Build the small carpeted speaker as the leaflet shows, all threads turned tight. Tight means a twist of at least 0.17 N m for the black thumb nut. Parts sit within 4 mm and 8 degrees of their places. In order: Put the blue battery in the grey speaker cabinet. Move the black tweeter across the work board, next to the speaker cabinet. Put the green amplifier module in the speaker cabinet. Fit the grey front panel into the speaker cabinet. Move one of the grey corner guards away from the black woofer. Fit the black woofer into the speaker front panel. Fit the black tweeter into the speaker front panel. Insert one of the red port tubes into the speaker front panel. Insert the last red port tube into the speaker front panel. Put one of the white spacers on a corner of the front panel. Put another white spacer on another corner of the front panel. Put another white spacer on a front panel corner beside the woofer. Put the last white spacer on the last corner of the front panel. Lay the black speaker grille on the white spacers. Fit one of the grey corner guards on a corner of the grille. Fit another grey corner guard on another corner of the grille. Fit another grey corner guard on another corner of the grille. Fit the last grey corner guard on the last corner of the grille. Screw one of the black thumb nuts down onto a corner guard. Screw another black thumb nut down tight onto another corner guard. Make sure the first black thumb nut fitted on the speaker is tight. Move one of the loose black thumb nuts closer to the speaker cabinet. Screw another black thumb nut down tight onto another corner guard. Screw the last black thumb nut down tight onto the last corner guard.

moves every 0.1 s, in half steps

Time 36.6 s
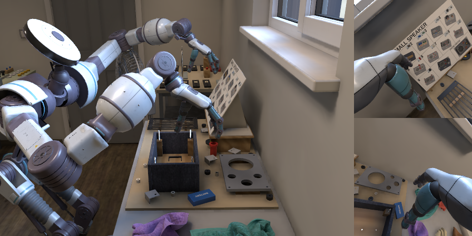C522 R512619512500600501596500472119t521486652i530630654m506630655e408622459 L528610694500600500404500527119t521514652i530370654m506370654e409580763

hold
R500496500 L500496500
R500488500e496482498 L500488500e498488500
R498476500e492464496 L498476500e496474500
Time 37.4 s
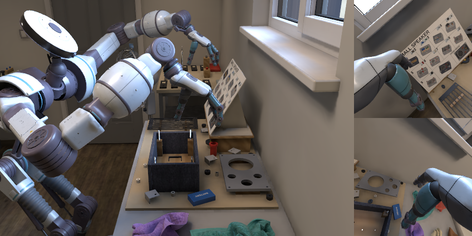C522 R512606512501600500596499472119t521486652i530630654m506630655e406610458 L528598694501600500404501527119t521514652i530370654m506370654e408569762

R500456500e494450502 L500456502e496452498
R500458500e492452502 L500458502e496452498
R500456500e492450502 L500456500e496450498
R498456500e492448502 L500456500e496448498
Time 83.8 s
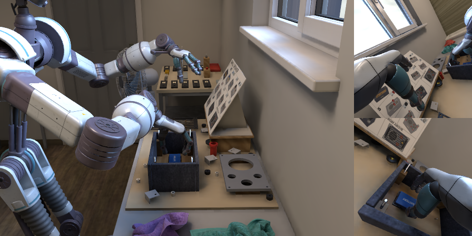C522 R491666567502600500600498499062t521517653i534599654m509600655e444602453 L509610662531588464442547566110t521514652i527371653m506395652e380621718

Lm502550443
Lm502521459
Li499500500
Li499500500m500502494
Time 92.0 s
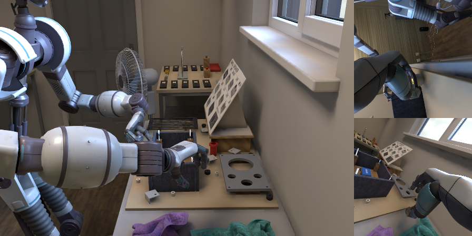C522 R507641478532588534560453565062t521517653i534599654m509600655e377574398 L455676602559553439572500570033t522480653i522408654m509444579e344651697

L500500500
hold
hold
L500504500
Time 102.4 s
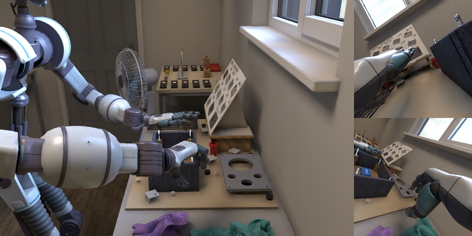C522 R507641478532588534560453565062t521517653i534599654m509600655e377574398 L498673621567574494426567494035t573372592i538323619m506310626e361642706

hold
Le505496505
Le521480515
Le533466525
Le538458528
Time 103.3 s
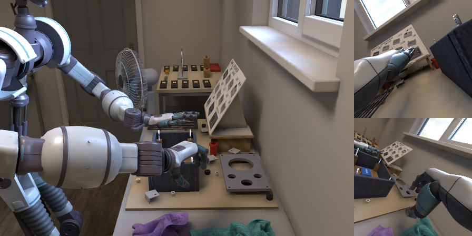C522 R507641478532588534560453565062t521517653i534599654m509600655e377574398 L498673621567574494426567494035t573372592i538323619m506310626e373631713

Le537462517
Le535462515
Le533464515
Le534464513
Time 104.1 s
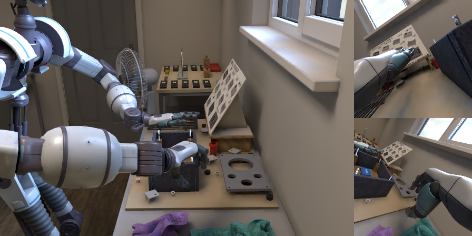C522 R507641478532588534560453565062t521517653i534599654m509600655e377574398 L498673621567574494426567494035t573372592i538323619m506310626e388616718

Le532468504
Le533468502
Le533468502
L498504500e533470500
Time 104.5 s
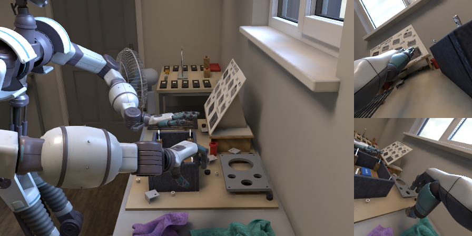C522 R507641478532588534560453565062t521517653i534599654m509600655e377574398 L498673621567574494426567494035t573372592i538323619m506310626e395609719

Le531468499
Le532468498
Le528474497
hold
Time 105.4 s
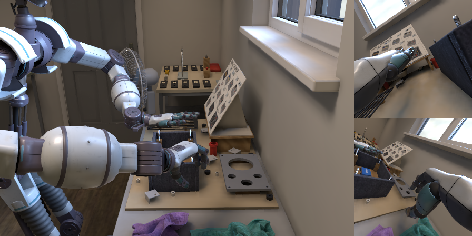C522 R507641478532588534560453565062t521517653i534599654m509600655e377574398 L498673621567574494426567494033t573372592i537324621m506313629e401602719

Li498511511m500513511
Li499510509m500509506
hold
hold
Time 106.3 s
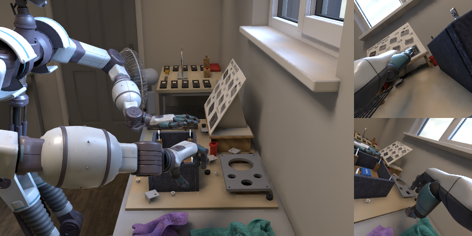C522 R507641478532588534560453565062t521517653i534599654m509600655e377574398 L499676622563578497422563501018t573372592i535338635m506330642e402602719

L535554500526514527500e538480487
L540556504522512526500
L555550503514508520500
L565546504503504511500
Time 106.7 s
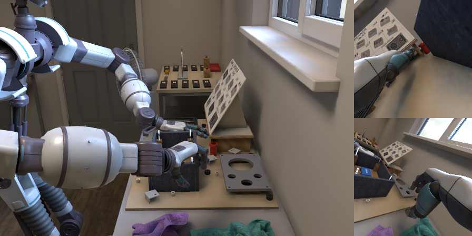C522 R507641478532588534560453565062t521517653i534599654m509600655e377574398 L509688622549587504413548514018t573372592i535338635m506330642e410600715

L574538502493498502500e534518471
L576530502486494497500e528524470
L578524503482492491500e522532468
L578518503478490488500e516536467
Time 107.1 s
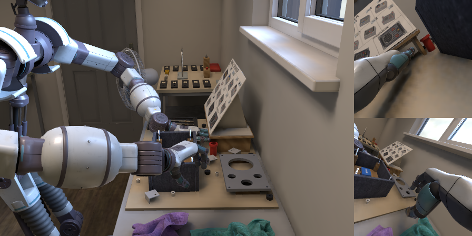C522 R507641478532588534560453565062t521517653i534599654m509600655e377574398 L526694623551586497414552505018t572372592i535338635m506330642e416605708

L572514501478490488500e514538468
L568506498478492488500e514534470
L560504498480494489500e513530472
L556498499484496490500e513524474
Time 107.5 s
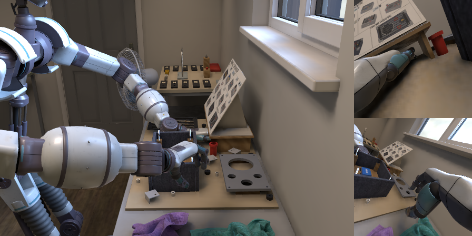C522 R507641478532588534560453565062t521517653i534599654m509600655e377574398 L540696622558581488418557493018t572372592i535338635m506330642e420611702

L550498496488498491500e512520476
L549498496490500491500e514518477
L545498493494502492500
L547496495497506495500
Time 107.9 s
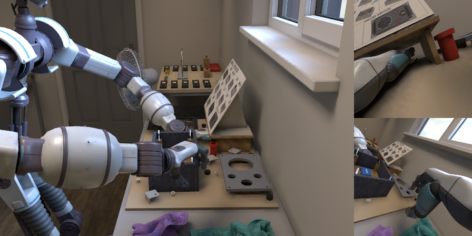C522 R507641478532588534560453565062t521517653i534599654m509600655e377574398 L550695621562577482422561490018t573372592i535338635m506330642e423615697

L545498493500508498500
L543500492502510499500
L544500488504514499500e524496477
L545500486507518498500e527494476
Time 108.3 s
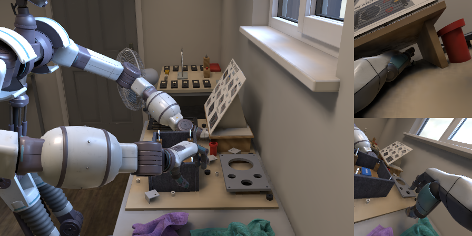C522 R507641478532588534560453565062t521517653i534599654m509600655e377574398 L560695619560577478421562499018t573372592i535338635m506330642e427615692

L543498486507520496500
L536500486507520496500
L522500493505512497500
hold
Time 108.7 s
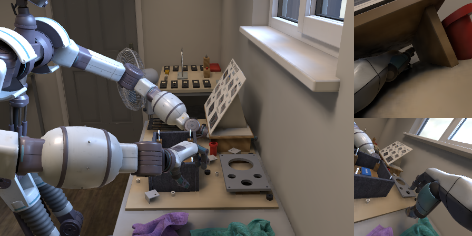C522 R507641478532588534560453565062t521517653i534599654m509600655e377574398 L566695617560576475423563510018t572372592i535338635m506330642e431616688

hold
hold
Li499502502m500506504
Li498502502m499506504
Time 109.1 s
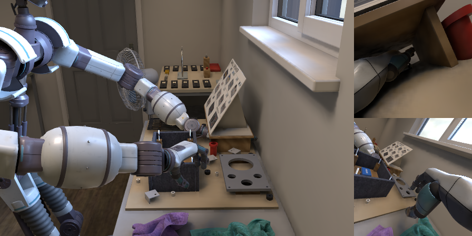C522 R507641478532588534560453565062t521517653i534599654m509600655e377574398 L566695617560576475423563510016t572372592i534339636m506333644e431616688

Lm499506504
Li499505504m500506504
Li499505504m500506503
Li499506504m500506503
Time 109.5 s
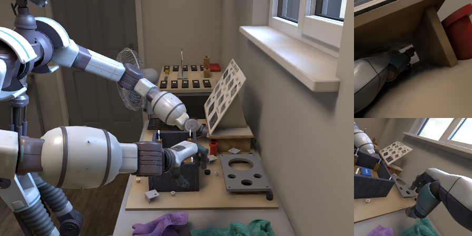C522 R507641478532588534560453565062t521517653i534599654m509600655e377574398 L566695617560576475423564510009t572372592i532344640m506341649e431616688

Li500506504m500504502
Li500506504m500504502
Li500505503
Li500504502
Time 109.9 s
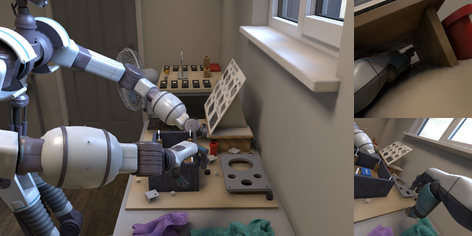C522 R507641478532588534560453565062t521517653i534599654m509600655e377574398 L566695617560576475423563510003t572372592i532353646m506345651e431616688

Li500503502m500502500
Li500502501
hold
Lm500502500
Lm500503501
hold
Lm500503501
L498500500m500502500
L489502503500502500500
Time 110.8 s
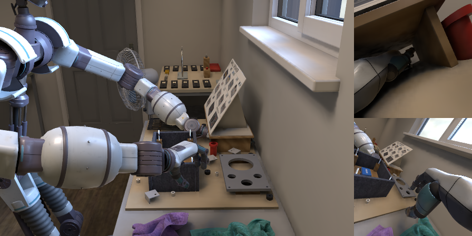C522 R507641478532588534560453565062t521517653i534599654m509600655e377574398 L566695617560576475423564510000t572372592i532355647m506351652e431616688

L477504509500504500500m500501500
L468504513500504500500
L459504515500504500500i499503501
L452502519500504500500e470490536
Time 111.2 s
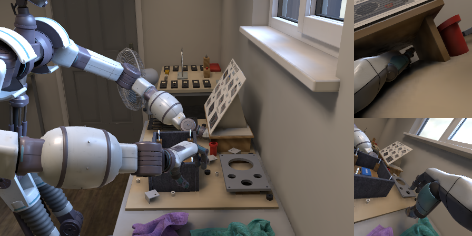C522 R507641478532588534560453565062t521517653i534599654m509600655e377574398 L560695619559576474424564512000t572372592i532355647m506352652e426616693

L446500519498506501500i498502501e468486539
L446500519i498502501e466488539
L444502517500500500500i499502501e466490537
L443502515500494500500e469490534
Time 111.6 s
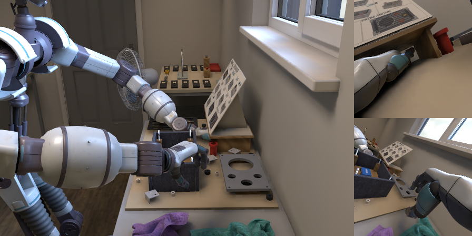C522 R507641478532588534560453565062t521517653i534599654m509600655e377574398 L548695623559576472424564514000t572372592i530356647m506352652e419614701

L441500512500490502500i502503502e471490532
L443500513501490504500i503503502e472486530
L445498515501494504500i503503502e474482531
L446496518502498507500i502503502m500502500
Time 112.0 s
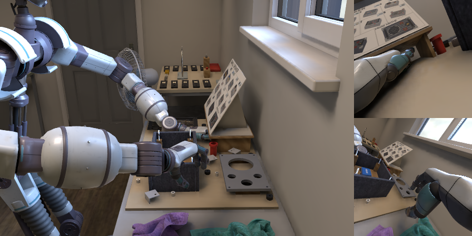C522 R507641478532588534560453565062t521517653i534599654m509600655e377574398 L536694625559577476422562509000t572372592i533357648m506352652e413611707

L446498519502500509500i500499500m500501500
L447494522501502511500i497497498
L449494524503504511500i496497498m500503501
L451492525503506511500i496498499m500504502
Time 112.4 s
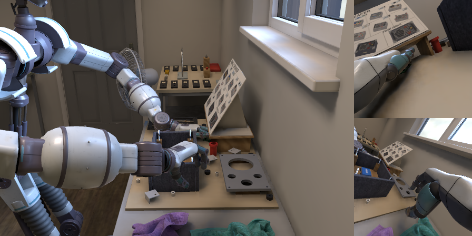C522 R507641478532588534560453565062t521517653i534599654m509600655e377574398 L525694630554581477419557511000t572372592i532355646m506351651e407605715

L449492522501506511500i499501501m500505502e471462532
L447494522501506511500i501502501e472462530
L449494522502504509500m499505502e470466528
L447498522502502507500m499503501
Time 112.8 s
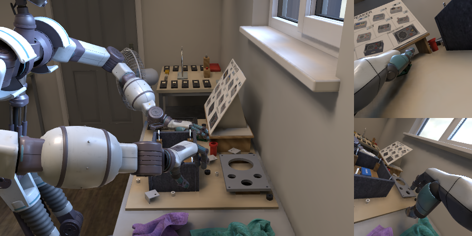C522 R507641478532588534560453565062t521517653i534599654m509600655e377574398 L513692635548585477416552515000t572372592i531356647m506353652e400598721

L447498522500502506500i500501500
L445500521i500501501m500501500
L447500522i500502501m500501500
L450502520m501500500
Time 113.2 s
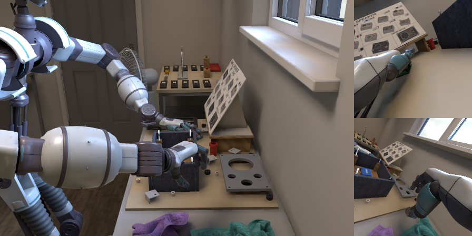C522 R507641478532588534560453565062t521517653i534599654m509600655e377574398 L502692639545586477415549516000t572372592i531357648m505353652e392595726

L459500517i500499500m501500500
L475502510i501501501e487488509
Li501502501
L502500500i500499500m499501501
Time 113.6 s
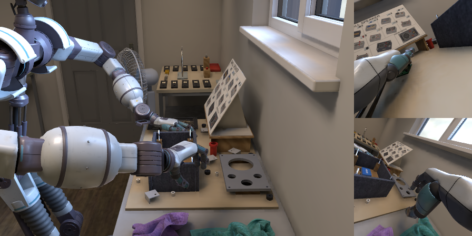C522 R507641478532588534560453565062t521517653i534599654m509600655e377574398 L496692641546586477415550516000t572372592i532358648m506352651e388593728

Li500497499
L500498500i499497498m499500500
L504484499
L509466498i500498499
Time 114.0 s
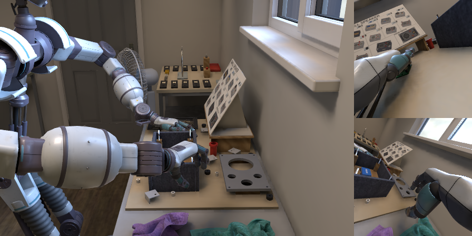C522 R507641478532588534560453565062t521517653i534599654m509600655e377574398 L496691641545586477414549516000t572372592i531358648m505353652e388592728

L505446497i500497499
L494430499
L481418501
L472412503
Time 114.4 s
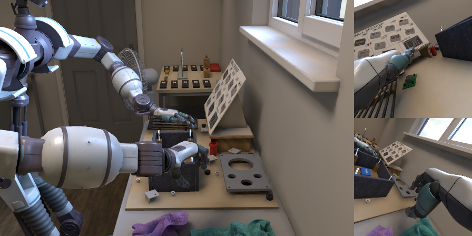C522 R507641478532588534560453565062t521517653i534599654m509600655e377574398 L495677641545586477414549516000t572372592i531356647m505352652e384585732

L470426503
L479444503
L490470500
hold
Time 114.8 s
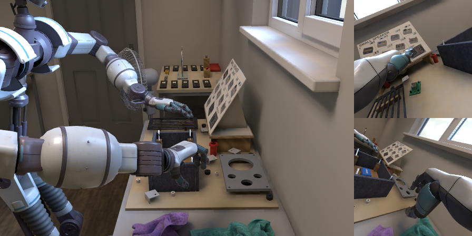C522 R507641478532588534560453565062t521517653i534599654m509600655e377574398 L490664641545586477414549516000t572372592i531356647m505352652e377578735

hold
hold
L500500502
Lt510507504i501502501m501501500
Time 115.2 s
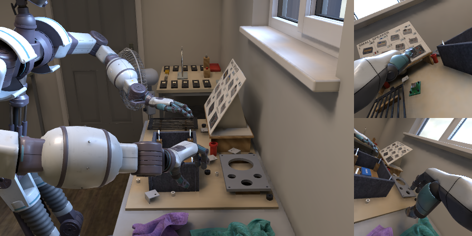C522 R507641478532588534560453565062t521517653i534599654m509600655e377574398 L491664641545586477414549516000t572372592i531356647m505352652e377578735

Lt527536522i501506503m501505501
Lt519572545i502511505m502511502
Lt481601554i502512505m503514502
Lt430602540m503512502
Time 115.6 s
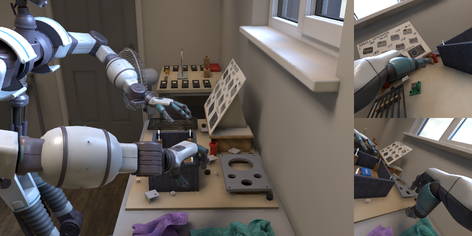C522 R507641478532588534560453565062t521517653i534599654m509600655e377574398 L491664641545586477414549516055t592440637i533366652m508363654e377578735

Lt436567518
Lt456538500
Lt484517496m500501500
Lt492509497
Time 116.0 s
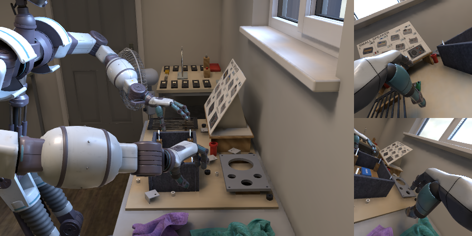C522 R507641478532588534560453565062t521517653i534599654m509600655e377574398 L491664641545586477414549516119t525510653i534370653m509370655e377578735

L504500501503500503500t496498500i500507501m500502500
L512500501509504513500t498492501i500510502m500506500e521482497
L520498501515506522500t500489501i500512501m500509500e532476496
L524496502518512527500t500489500i500511500m500510500e539470493
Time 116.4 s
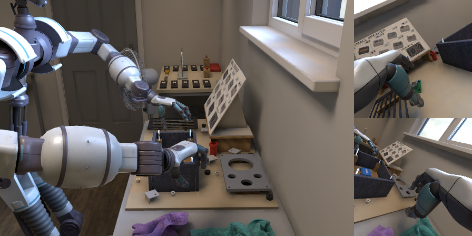C522 R507641478532588534560453565062t521517653i534599654m509600655e377574398 L493664642538591481411541520107t521505653i534380655m509376655e381576734

L519500499518518527500t500489500i500511500m500511500
L520496501517520525500t500489500i500510500m500511500
L518498502515524522500t500489500i500510500m500511500
L516498502514528518500t500489500i500511500m500511500
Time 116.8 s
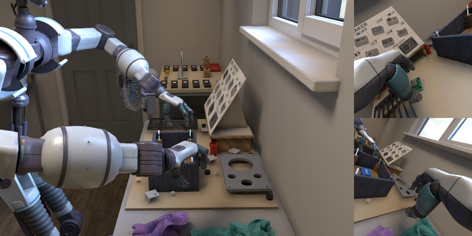C522 R507641478532588534560453565062t521517653i534599654m509600655e377574398 L496665642518598488410521537079t522491653i534394655m509390655e390568732

L514498501515530516500t500490500i500511500m500511500
L512500501513532514500t500491500i500511500m500511500
L512500501510530511500t500491500i500511500m500511500
L510500502506528508500t500491500i500505500m500511500
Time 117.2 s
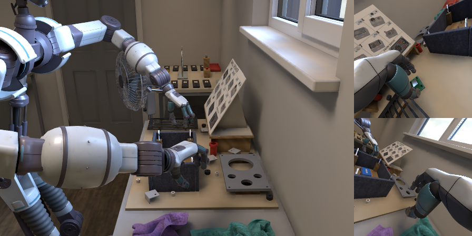C522 R507641478532588534560453565062t521517653i534599654m509600655e377574398 L498665642507600493419510558053t521479653i534408655m509404655e401556727

L507500504507528506500t500492500i500505500m500505500e536466480
L508500502507530506500t500498500m500505500e519500490
L506502500505534505500t500497500m500503500e509530498
L509500498503536503500t500497499i500502499m500503499e504546499
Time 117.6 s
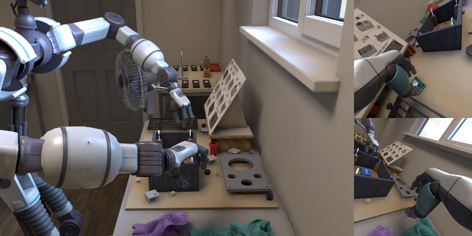C522 R507641478532588534560453565062t521517653i534599654m509600655e377574398 L500664643503600497434504575041t521473653i534413655m509411655e406554725

L506502500503540503500t500499500i500501500m500501500e504552499
L510500500503548503500t500499500m500501500
L510502500503558503500i500499500
L512500501502562500500
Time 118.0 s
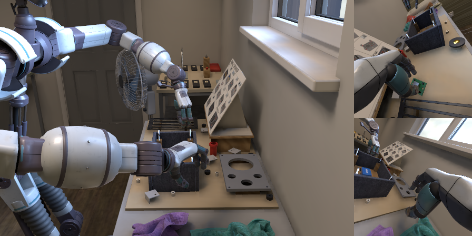C522 R507641478532588534560453565062t521517653i534599654m509600655e377574398 L501665643500600499463501593038t521471653i534413655m509413654e410563723

L512500501502562500500e547518470
L510502500502560500500e552512465
L510500500502560500500e555510462
L510502502504558501500e553510460
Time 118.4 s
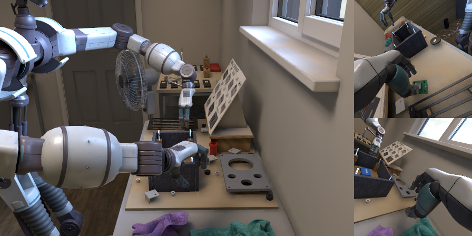C522 R507641478532588534560453565062t521517653i534599654m509600655e377574398 L503664643500600499507501600038t521471653i534413654m509413654e419567717

L510502502504552501500e551508461
L510502502502542500500e541506467
L506504501502530500500
L504500501502516500500
